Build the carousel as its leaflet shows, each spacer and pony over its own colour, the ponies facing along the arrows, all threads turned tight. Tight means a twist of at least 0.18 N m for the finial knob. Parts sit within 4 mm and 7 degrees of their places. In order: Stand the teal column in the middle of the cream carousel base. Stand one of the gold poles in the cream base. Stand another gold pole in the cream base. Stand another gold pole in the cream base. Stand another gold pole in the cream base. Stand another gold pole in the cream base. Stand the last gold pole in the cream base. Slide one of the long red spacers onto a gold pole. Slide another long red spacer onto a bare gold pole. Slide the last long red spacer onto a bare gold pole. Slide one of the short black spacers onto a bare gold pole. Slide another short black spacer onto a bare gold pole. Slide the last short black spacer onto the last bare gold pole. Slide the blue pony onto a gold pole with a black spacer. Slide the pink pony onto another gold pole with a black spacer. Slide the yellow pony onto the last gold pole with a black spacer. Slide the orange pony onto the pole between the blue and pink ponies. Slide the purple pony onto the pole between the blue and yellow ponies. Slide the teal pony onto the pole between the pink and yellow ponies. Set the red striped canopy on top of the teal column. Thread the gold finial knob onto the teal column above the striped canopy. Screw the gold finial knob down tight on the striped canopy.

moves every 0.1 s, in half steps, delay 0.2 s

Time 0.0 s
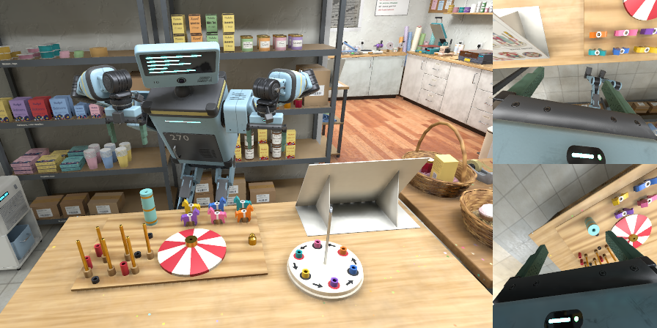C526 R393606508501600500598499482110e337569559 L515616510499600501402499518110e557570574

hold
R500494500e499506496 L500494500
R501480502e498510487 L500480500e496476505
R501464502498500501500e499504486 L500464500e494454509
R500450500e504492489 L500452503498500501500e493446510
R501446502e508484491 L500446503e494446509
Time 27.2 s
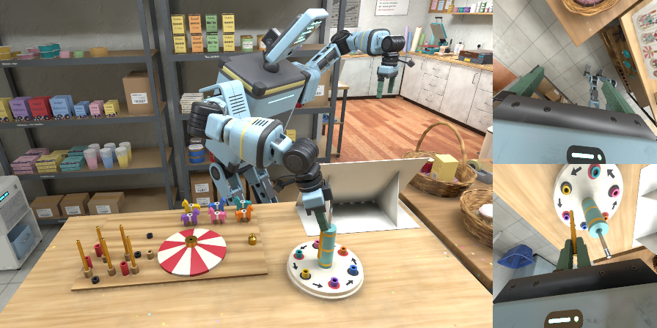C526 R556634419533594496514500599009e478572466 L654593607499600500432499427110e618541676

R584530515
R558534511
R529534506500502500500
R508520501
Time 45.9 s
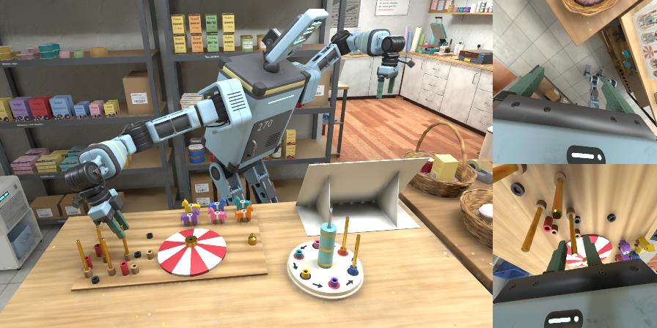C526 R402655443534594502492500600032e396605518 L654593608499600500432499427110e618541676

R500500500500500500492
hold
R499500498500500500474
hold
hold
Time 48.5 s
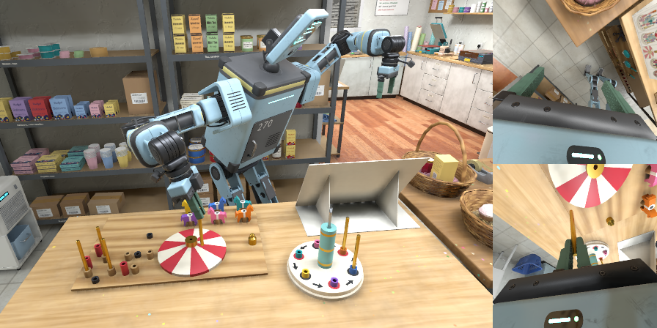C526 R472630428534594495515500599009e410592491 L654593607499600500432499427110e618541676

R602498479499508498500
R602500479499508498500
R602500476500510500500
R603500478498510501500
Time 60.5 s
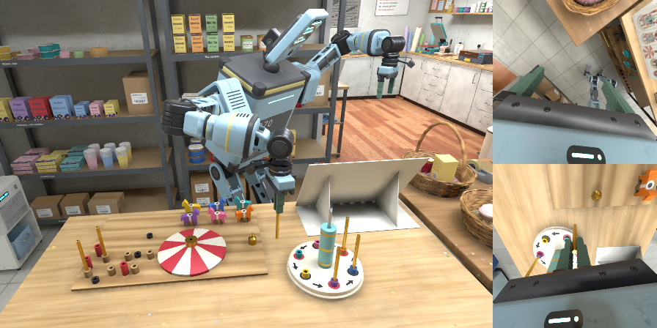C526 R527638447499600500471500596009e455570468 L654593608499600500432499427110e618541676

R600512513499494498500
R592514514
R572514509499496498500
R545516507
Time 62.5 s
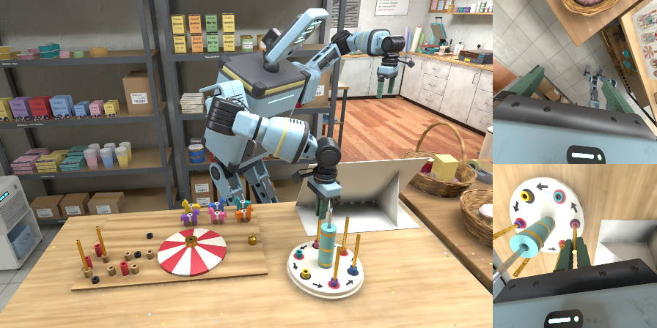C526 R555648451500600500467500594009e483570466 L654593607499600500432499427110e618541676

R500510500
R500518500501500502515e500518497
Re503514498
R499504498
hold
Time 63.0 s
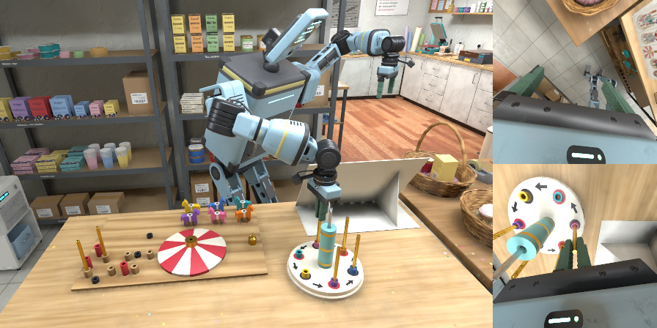C526 R555650452499600500467500594023e483573466 L654593608499600500432499427110e618541676

hold
hold
R500478500
R500454500
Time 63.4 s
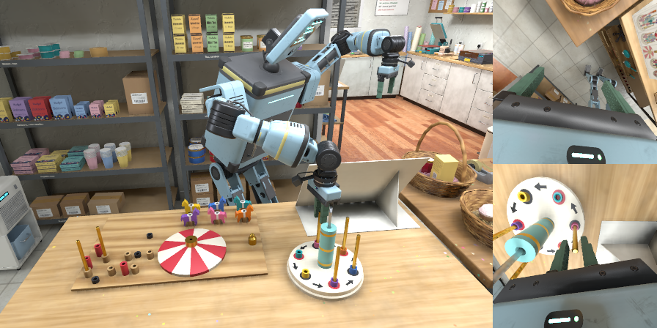C526 R555650451499600500467500594024e483572466 L654593608499600500432499427110e618541676

R493438500
R479438498
R449450495
R419464495502500499508e414494499
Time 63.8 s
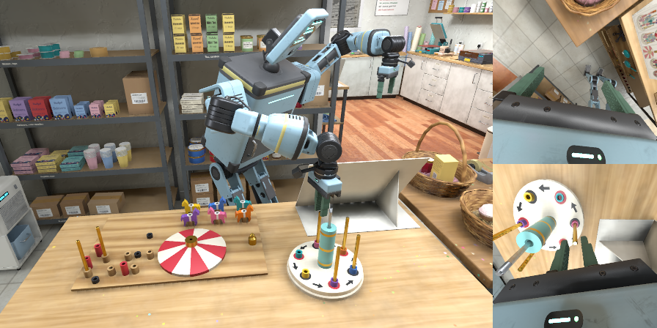C526 R554640451500600500467500594024e480567467 L654593608499600500432499427110e618541676

R401476494e398508501
R398484494e400512507
R396492495e398518514
R395494493e402526518
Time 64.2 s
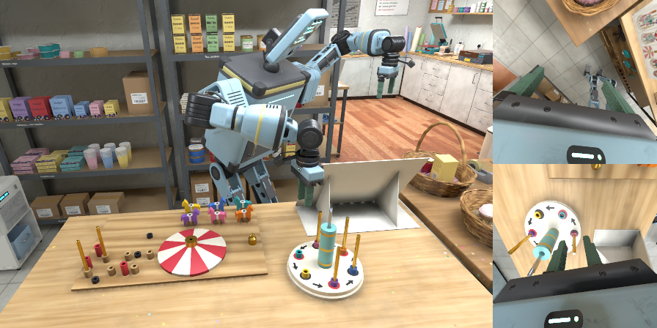C526 R536633450500600500467500594032e459567467 L654593607499600500432499427110e618541676

R395496493e402530526
R395498493e405540530
R395500493
R395502493
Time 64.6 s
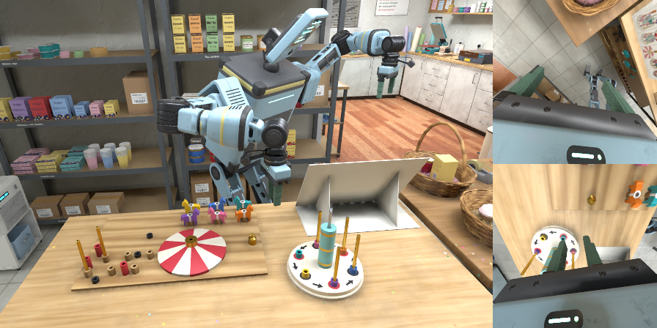C526 R513631449501600500467500594032e436574473 L654593608499600500432499427110e618541676

R395502493
R395502493
R395504493
R395506493
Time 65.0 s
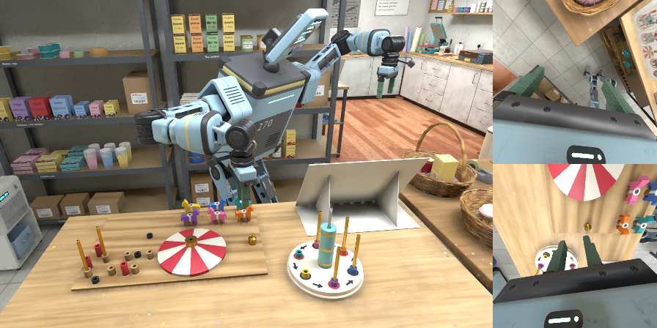C526 R489632447501600500467500594032e419587483 L654593608499600500432499427110e618541676

R394506492
R394506492e459550555
R395506493e462528553
R394506492e462510553
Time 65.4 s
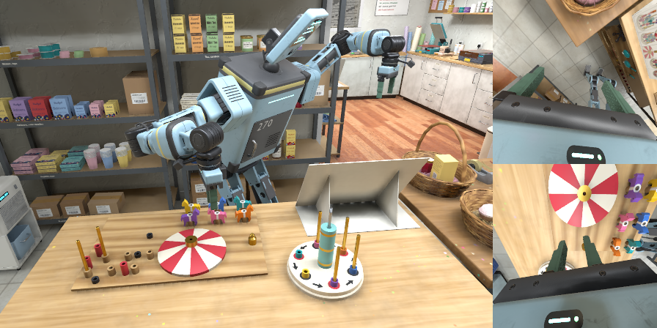C526 R466633446501600500467500594032e408601495 L654593608499600500432499427110e618541676

R394508492e462492553
R394508492e465486551
R394508492e472484543
R395508493e477488540
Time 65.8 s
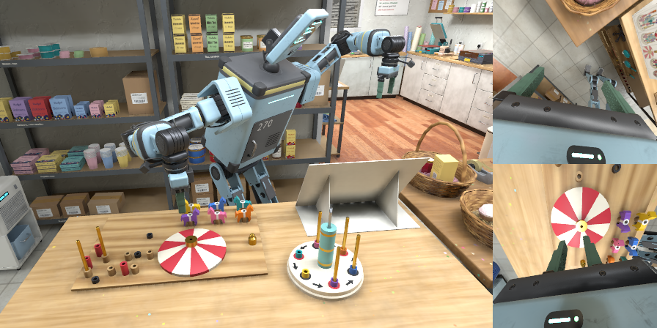C526 R443635444500600500467500594032e400601507 L654593608499600500432499427110e618541676

R395508493
R395512493500500500500
R395514493
R397514492
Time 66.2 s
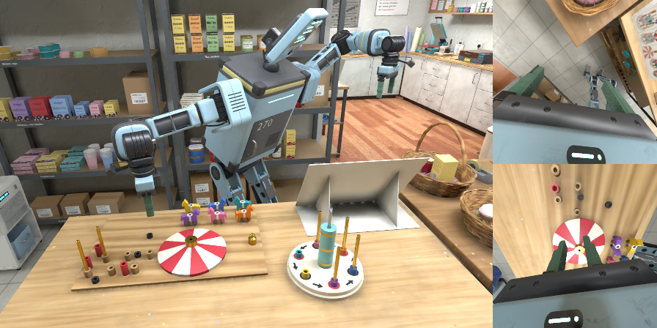C526 R419637443500600500467500594032e396600515 L654593608499600500432499427110e618541676

R397514492
R398516494
R411518494
R428522494
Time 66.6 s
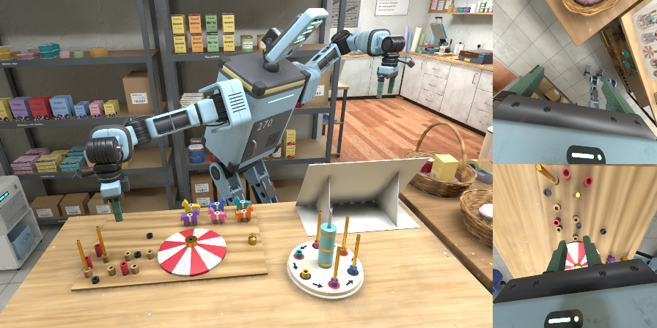C526 R396640441501600500467500594032e395600517 L654593608499600500432499427110e618541676

R459530495
R488538497
R499542498
R502542499
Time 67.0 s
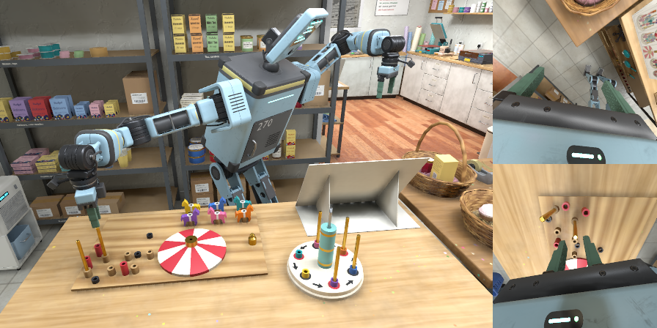C526 R383646440500600500467500594032e396600516 L654593607499600500432499427110e618541676

R503536500
R500530500
R500518500
hold
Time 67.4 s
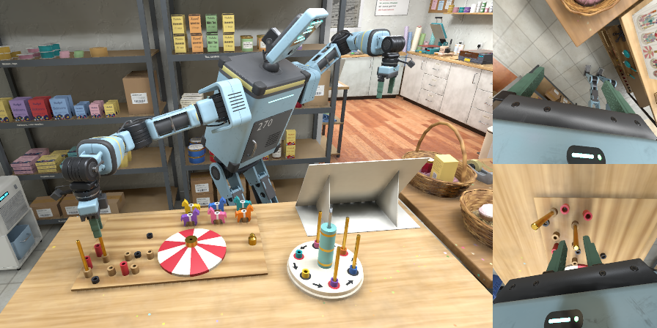C526 R384654440500600500467500594032e396602516 L654593607499600500432499427110e618541676

hold
hold
R500498500500500500492
R500498500500498500468
hold
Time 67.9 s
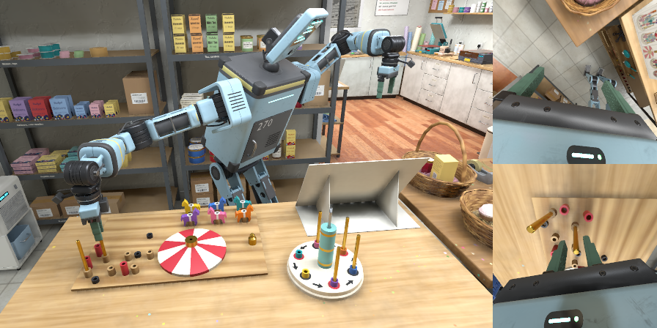C526 R384655440500600500467500594032e396602516 L654593608499600500432499427110e618541676

R501500502500500500500
hold
R500496500
R500478500
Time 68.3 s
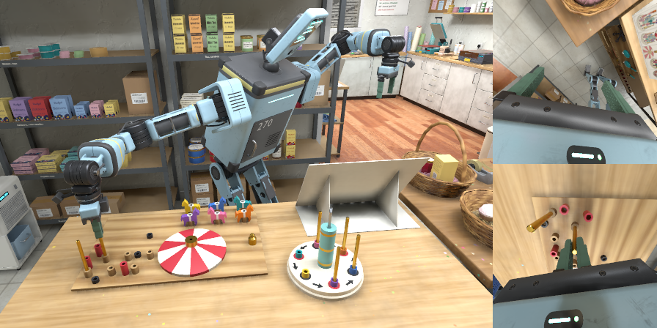C526 R384655440500600500466500594009e396602517 L654593608499600500432499427110e618541676

R500458500
R507444500
R520438497
R547446493
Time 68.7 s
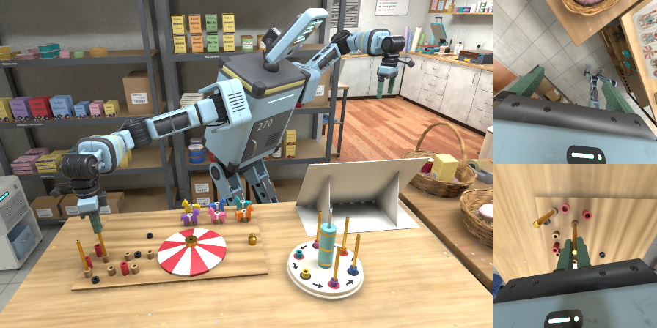C526 R384647440500600500466500594009e396600516 L654593608499600500432499427110e618541676

R574458489
R590468488
R598476487
R599482486
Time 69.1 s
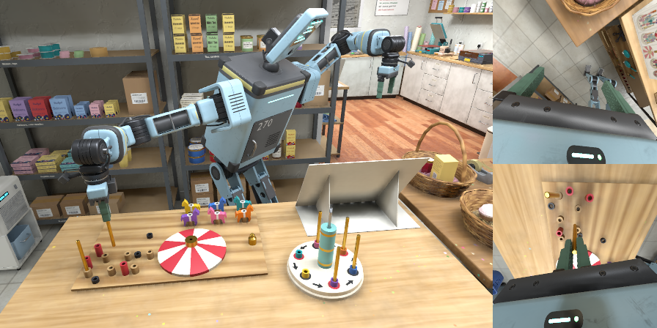C526 R399637438500600500466500594009e396598514 L654593608499600500432499427110e618541676

R599484486
R602486486
R602488486
R599492486
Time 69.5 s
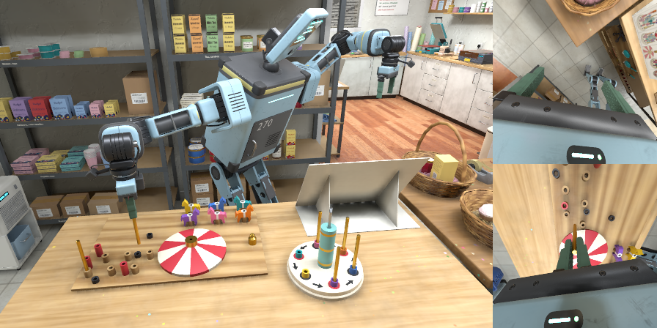C526 R421634435500600500466500594009e400597507 L654593607499600500432499427110e618541676

R602492486
R602492486
R600494488
R599496486
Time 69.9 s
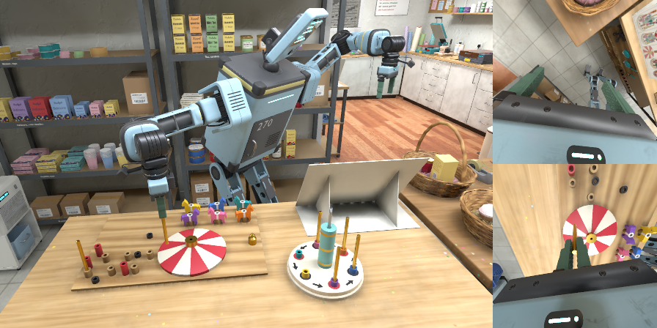C526 R443632432500600500466500594009e406594497 L654593607499600500432499427110e618541676

R601496485
R602498486
R602500486
R600500488
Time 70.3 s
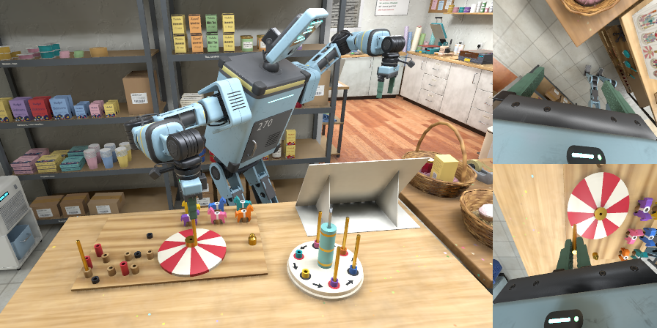C526 R466631429500600500466500594009e415588486 L654593607499600500432499427110e618541676

R599500486
R601502485e571474457
R602504486
R602504486
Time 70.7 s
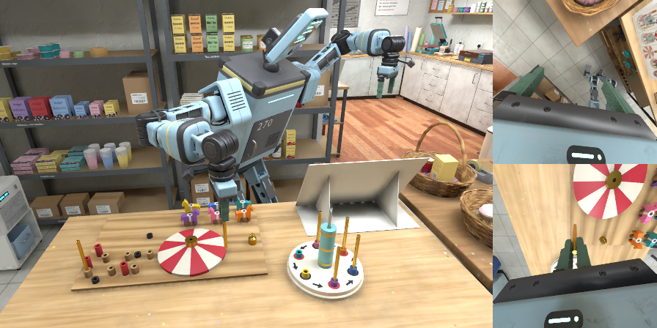C526 R488631426500600501466499594009e430581476 L654593607499600500432499427110e618541676

R601504485497500500500
R599508486
R600512488
R600514488
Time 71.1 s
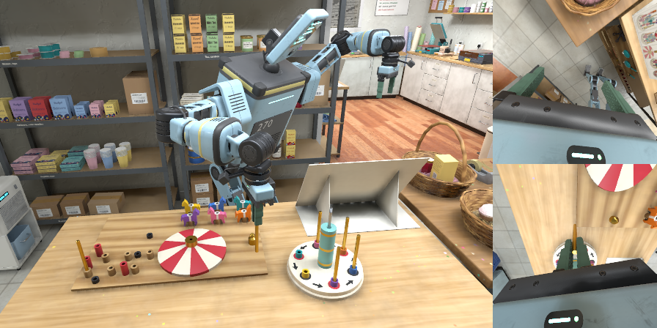C526 R511633423500600500466500594009e448576468 L654593608499600500432499427110e618541676

R598518487
R592524486
R583532488
R557536493
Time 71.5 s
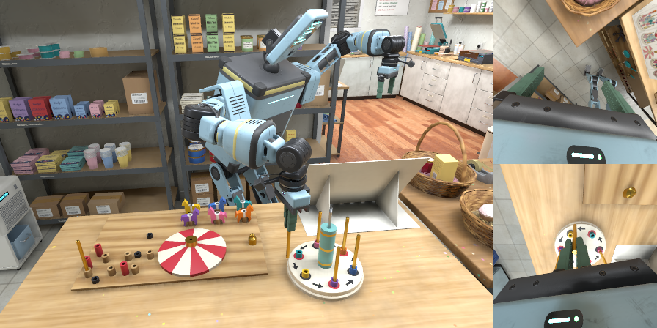C526 R532637420500600500466500594009e470574465 L654593608499600500432499427110e618541676

R529532496
R509518498
R500506500
hold
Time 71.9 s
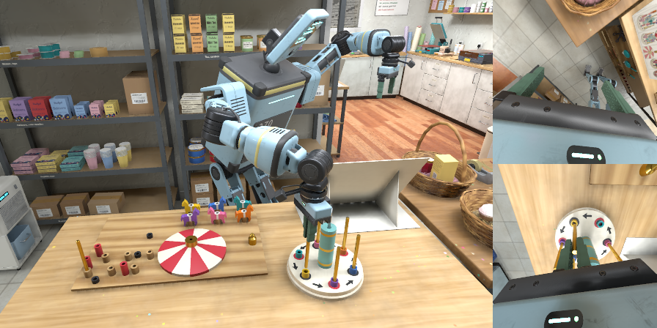C526 R541643419500600500466500594009e479577465 L654593607499600500432499427110e618541676

hold
hold
R499504498
R500508497
R500510497
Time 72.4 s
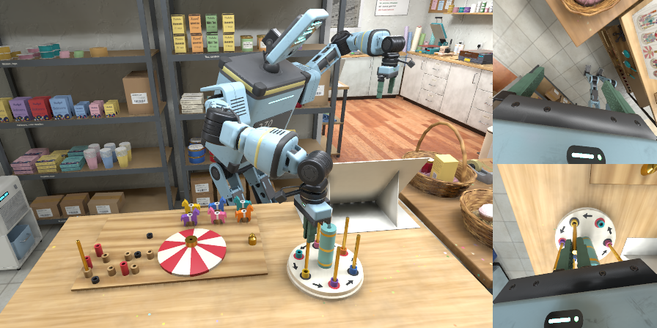C526 R541644419500600500466500594009e479577465 L654593608499600500432499427110e618541676

R500510500
R500512500
R500512500
R500510500
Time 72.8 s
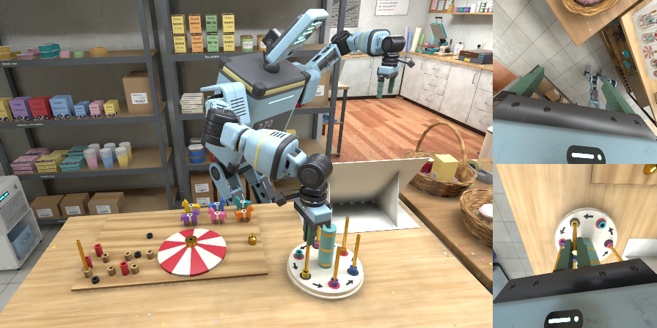C526 R541646419500600500466500594009e480578465 L654593608499600500432499427110e618541676

R500506500
hold
R500500500
hold
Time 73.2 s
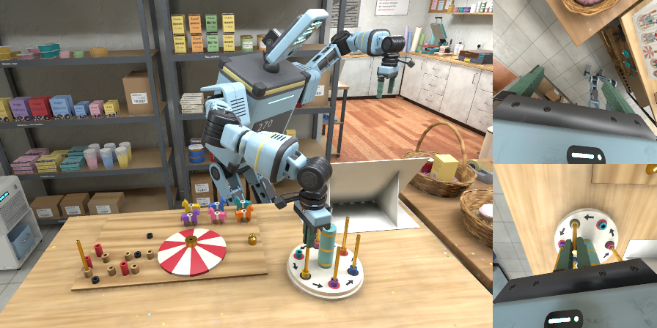C526 R541648419500600500466500594009e480579465 L654593608499600500432499427110e618541676

R500502500
R500510500
R500516500500502500515
R500512500
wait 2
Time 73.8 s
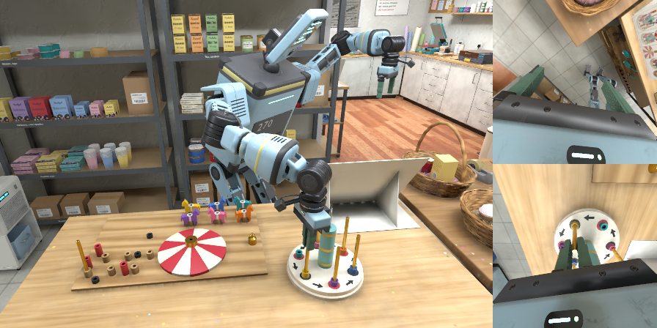C526 R541650419500600500467500594024e480580465 L654593607499600500432499427110e618541676

hold
hold
hold
R500478500
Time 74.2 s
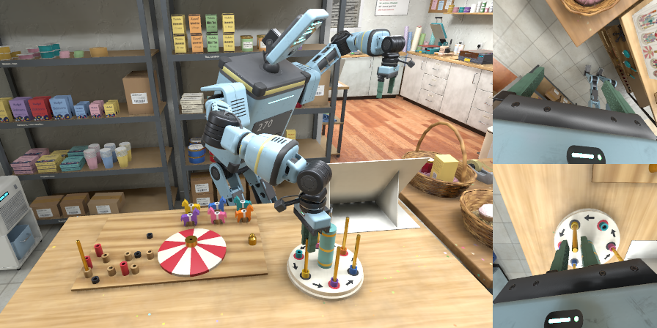C526 R541650419500600500467500594024e480580465 L654593608499600500432499427110e618541676

R499452498
R492438499
R477440502501500502500
R447450502501500504500
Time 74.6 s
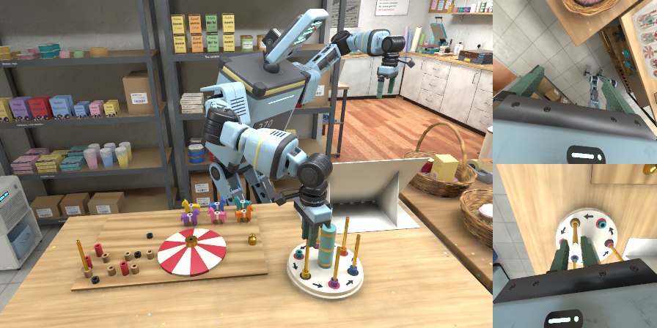C526 R540642419500600500467500594024e479576465 L654593608499600500432499427110e618541676

R417464502499500506508
R398478504498500507500e408494506
R394486504498500507500e404506509
R392490503499500506500
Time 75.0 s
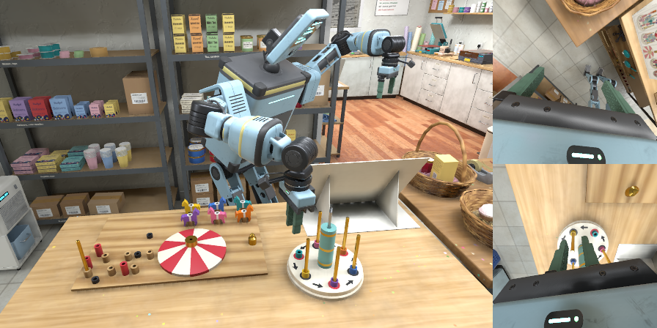C526 R523633419496600499467500594032e464572466 L654593608499600500432499427110e618541676

R392494503499500506500
R391498504498500507500
R391498504498500507500
R391500504500500507500
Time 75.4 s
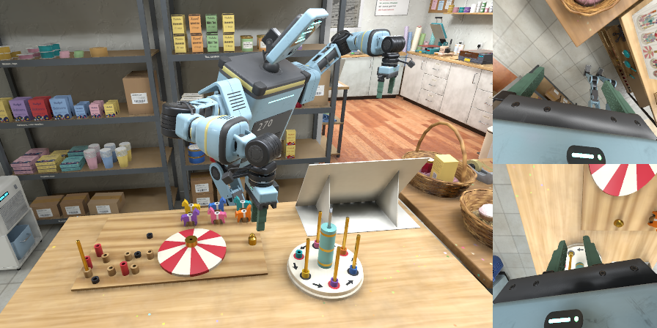C526 R500632420492600497467501594032e443574470 L654593607499600500432499427110e618541676

R391502504500500507500
R394502504498500507500
R394502504498500507500
R391504504499500508500
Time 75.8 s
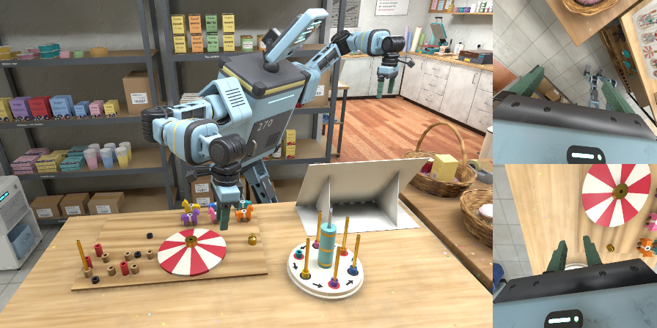C526 R475632421488599495467500594032e427581477 L654593607499600500432499427110e618541676

R391504504499500508500
R392506503498500507500
R392506503498500507500e457538542
R392506503498500507500e463530540
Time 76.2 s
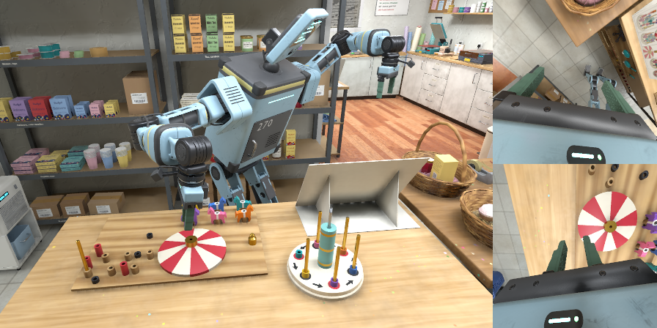C526 R451633422483598494467500594032e415591486 L654593608499600500432499427110e618541676

R392506503498500507500
R392508503498500507500
R392508503498500507500
R391510504499500508500
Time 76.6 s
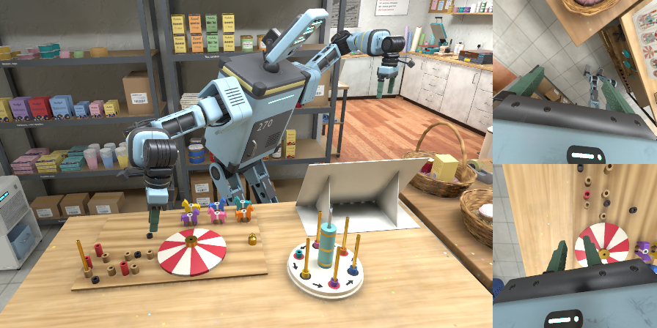C526 R427634423478597492466500594032e408598495 L654593608499600500432499427110e618541676

R391510504499500508500
R392510503498500507500
R392512503498500507500
R392514503496500508500
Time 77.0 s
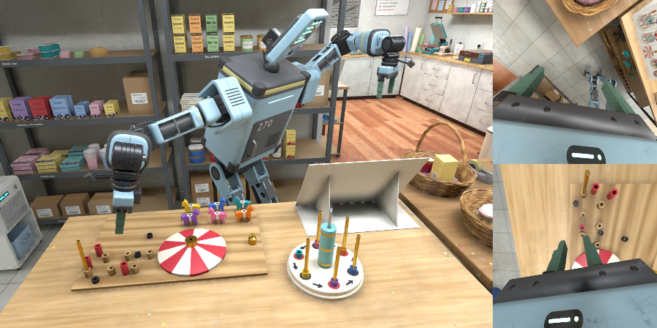C526 R403637423474596491466500594032e404602502 L654593608499600500432499427110e618541676

R397516502496500508500
R407518502498500507500
R424520502
R457524499498500504500
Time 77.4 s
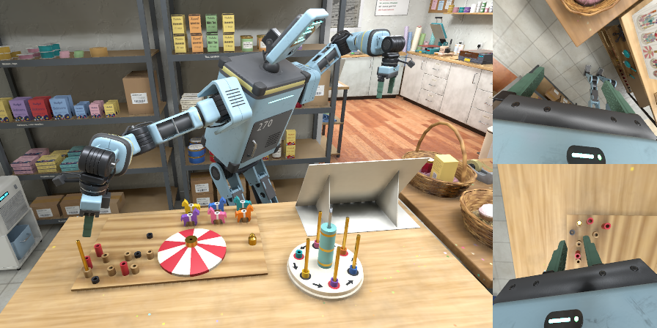C526 R381640424469595490467499594032e402603506 L654593608499600500432499427110e618541676

R489530498
R502532499
R502532499
R500532500
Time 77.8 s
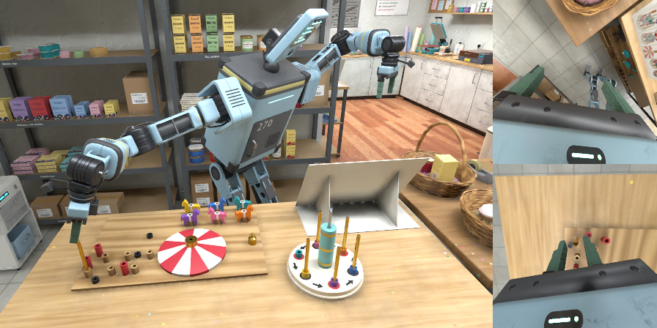C526 R375646425467594489467499594032e401604507 L654593608499600500432499427110e618541676

R500532500
R502528499
R502522499
R500512500
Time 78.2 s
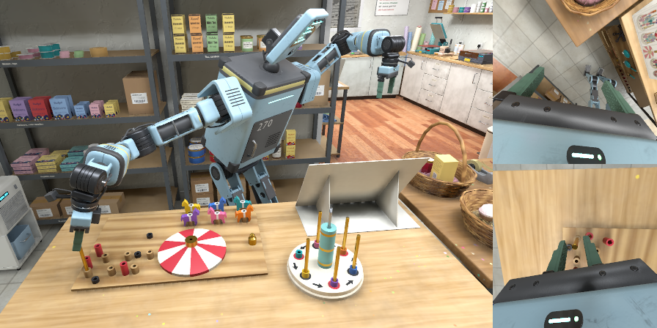C526 R375653424467594489467500594032e402606507 L654593608499600500432499427110e618541676

hold
hold
R500500500500500500492
R500502500500500500468
hold
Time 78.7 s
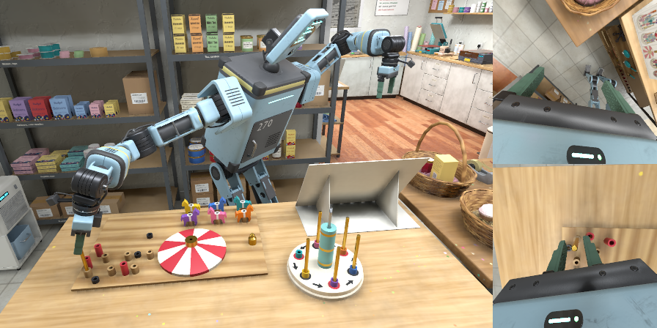C526 R375655424467594489467500594032e402606507 L654593608499600500432499427110e618541676

hold
hold
R500496500
R500476500
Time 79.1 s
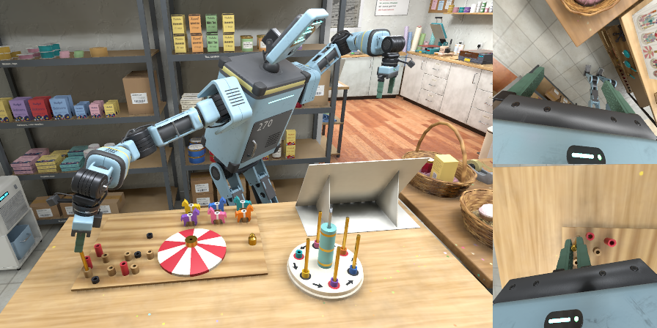C526 R375655424467594489467500594009e402606507 L654593608499600500432499427110e618541676

R500454500
R508440501
R524436502500498500500
R552446503
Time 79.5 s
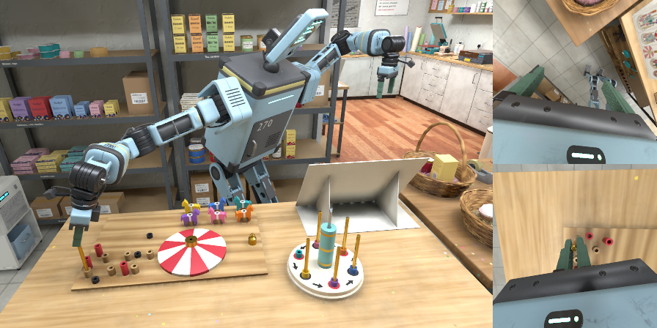C526 R376647425468594489467500594009e401604507 L654593607499600500432499427110e618541676

R580458507500496500500
R596468508e499492498
R603476508502496499500
R606480508502494499500
